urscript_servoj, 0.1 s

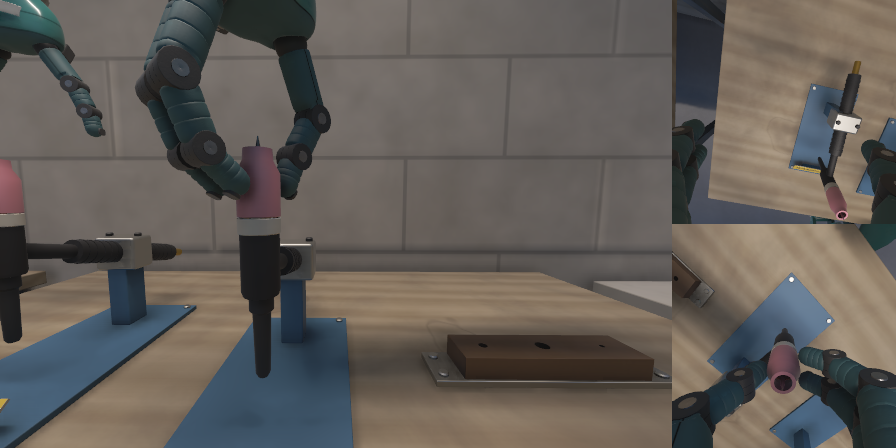R joints 154 46 -99 113 -54 71 139, 362 9 178, 1 -1 -100, -63 78 -1, 25, tips 0 -22 146, 12 20 146, -12 20 146. L joints 127 70 -76 68 -77 109 -61, 582 314 257, 0 0 -100, 0 -100 0, 126, tips 0 75 145, 12 -74 147, -12 -74 147. Torso joints 392. Base. Camera 187 -14 161, 98 -15 -9, -15 -99 0
servoj([2.6898, 0.7948, -1.7314, 1.9759, -0.9457, 1.2472, 2.4297]) # right
rq_move(205) # right
set_thumb([0.000, -0.022, 0.146]) # right
set_index([0.012, 0.020, 0.146]) # right
set_middle([-0.012, 0.020, 0.146]) # right
servoj([2.2234, 1.2277, -1.3250, 1.1890, -1.3377, 1.8967, -1.0705]) # left
rq_move(0) # left
set_thumb([0.000, 0.075, 0.145]) # left
set_index([0.012, -0.074, 0.147]) # left
set_middle([-0.012, -0.074, 0.147]) # left
set_torso([0.392])
set_base([0.000, 0.000, 0.0000])

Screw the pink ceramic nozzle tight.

servoj([2.6319, 0.7983, -1.6609, 1.9747, -0.9890, 1.3003, 2.1182]) # right
rq_move(189) # right
set_thumb([0.000, -0.026, 0.145]) # right
set_index([0.012, 0.024, 0.146]) # right
set_middle([-0.012, 0.024, 0.146]) # right
set_base([0.000, 0.000, -0.0001])
